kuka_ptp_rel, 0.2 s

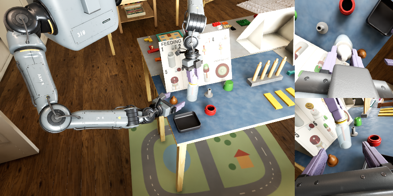R joints 45 24 -92 83 -5 17 -138, 416 134 870, 8 96 -26, 100 -8 0, 86. L joints 90 60 -115 118 -57 -19 129, 425 284 912, 20 -5 -98, -25 -97 0, 35. Torso joints 559. Base. Camera 815 -419 1592, -52 47 -72, 74 67 -9

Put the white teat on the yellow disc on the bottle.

L: PTP_REL {A1 -0.41, A2 -0.26, A3 -0.08, A4 -0.20, A5 0.37, A6 -0.29, A7 -0.04}
L: GRIP(30.8)
